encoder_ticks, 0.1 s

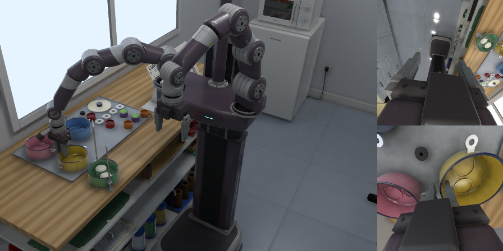R joints 44 69 21 56 1 34 133, 412 -526 44, 0 1 -100, -4 100 1, 23. L joints -20 12 13 100 0 55 20, 410 57 387, 0 0 -100, 0 -100 0, 94. Torso joints 882. Base. Camera 1352 652 1174, -72 -41 -56, -51 86 4
2548,2836,2289,2683,2057,2435,3565,23,1815,2181,2200,3189,2048,2670,2281,94,882,0,0,2048

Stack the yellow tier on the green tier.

2548,2840,2289,2681,2057,2430,3565,23,1815,2181,2200,3190,2048,2670,2281,94,882,0,0,2048
